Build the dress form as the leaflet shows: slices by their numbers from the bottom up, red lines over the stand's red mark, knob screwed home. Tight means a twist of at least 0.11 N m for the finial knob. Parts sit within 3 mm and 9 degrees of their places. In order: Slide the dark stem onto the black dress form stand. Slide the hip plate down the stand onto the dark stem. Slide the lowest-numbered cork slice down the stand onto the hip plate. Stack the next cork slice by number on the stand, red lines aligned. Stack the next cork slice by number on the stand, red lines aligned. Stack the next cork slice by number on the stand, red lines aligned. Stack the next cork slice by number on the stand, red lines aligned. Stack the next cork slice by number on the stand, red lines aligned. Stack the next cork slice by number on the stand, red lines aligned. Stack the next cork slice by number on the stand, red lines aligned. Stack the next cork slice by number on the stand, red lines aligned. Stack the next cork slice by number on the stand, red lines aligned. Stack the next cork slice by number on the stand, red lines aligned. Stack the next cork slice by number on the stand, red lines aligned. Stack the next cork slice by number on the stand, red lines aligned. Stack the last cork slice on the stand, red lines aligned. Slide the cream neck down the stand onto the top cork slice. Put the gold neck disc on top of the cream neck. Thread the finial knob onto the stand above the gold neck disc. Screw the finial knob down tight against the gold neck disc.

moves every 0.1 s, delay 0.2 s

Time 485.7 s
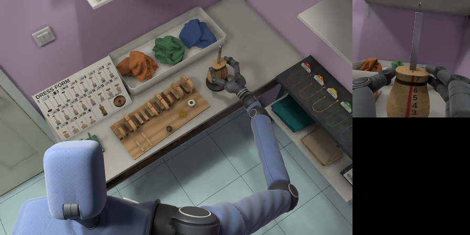C562 R534870517446497584584495553071t500453676i515544678m485549678e579834337

R500500496t500499500i500501500m500501500
R501500496t500498500i500502500m500502500
R501498496t500497500i500504500m500503500
R501497495t500496500i500505500m500504500
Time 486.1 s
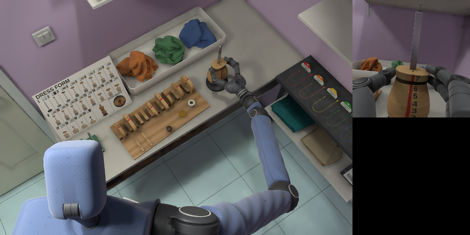C562 R534870517446497584584495553073t500451676i515544678m485551678e580835337

R504495490t500488500i500514500m500511500
R507492483499500499500t500481500i500521500m500518500
R509485472499497495500t500480500i500521500m500517500
R505479464498492490500t500487500m500510500
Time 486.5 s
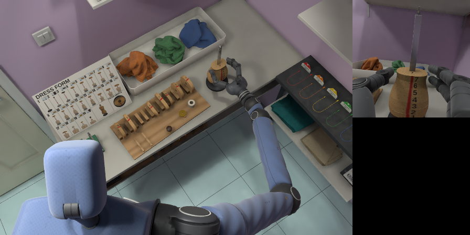C562 R537869513447498585585496553098t500439677i515558678m485562678e583834332

R493475461496486482500e548452488
R477476464494481476500i500502500e548442502
R465483472493479473500t500501500e531453516
R456491480492478473500t500501500e513467529
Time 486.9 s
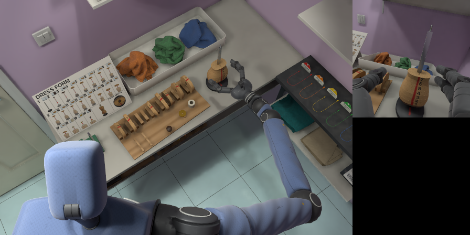C562 R536862499437511577575483564122t500427677i515571678m485571678e595824325

R451493485492478473500
R450494489493478474500
R451496491493479474500t500499500
R450498493492480474500
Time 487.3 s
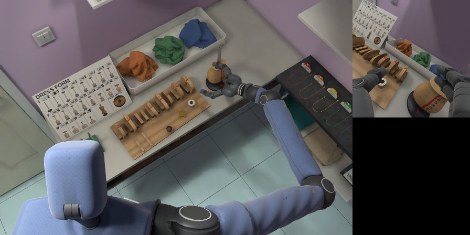C562 R516860490428546553540465585121t500428677i515572678m485571678e604805339

R450499496492480473500
R450501498492480473500
R453505502493480474500e461469577
R455509504493481474500e452469578
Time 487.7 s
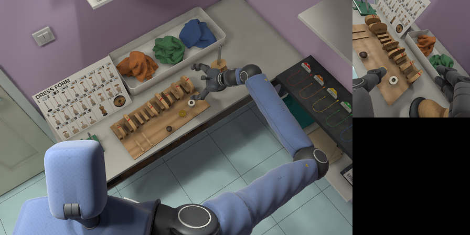C562 R499862487437570532507464593122t500427677i515572678m485571678e599797356

R457512506493481474500e443470577
R458514507493482475500e437468573
R462517508494484477500e435462568
R464519508494485478500e431455564
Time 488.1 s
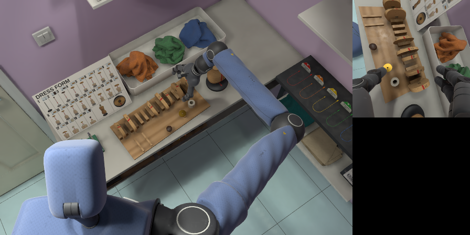C562 R482868488459590512472475593122t500427677i515572678m485571678e581786385

R467521507495485479500e427456558
R469523507496486481500e423463550
R479518505498491486500e441476533
R489511502499496492500
